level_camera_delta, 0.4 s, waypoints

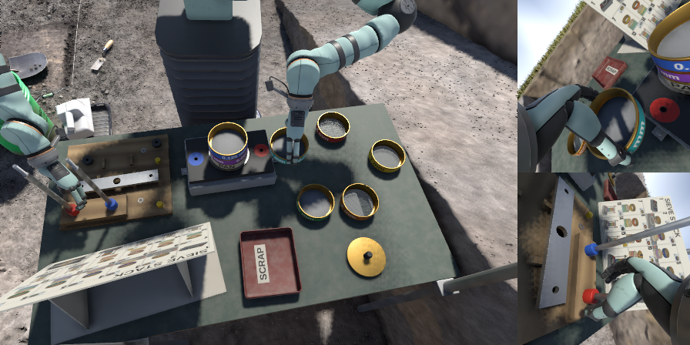R -455 792 326, -20 93 -29, 82 0 -57, 55, tips 13 6 104, 17 74 105, 4 73 105. L 116 730 466, 0 100 1, 0 -1 100, 81, tips 13 18 99, 18 -96 100, 3 -94 102. Base. Camera 1587, 4 89 46, 100 -4 0

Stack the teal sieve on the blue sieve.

R500500500500500500500t500500500i500500500m500499500 L470453421499500500500t499488504i500511504m500505501 B500500500
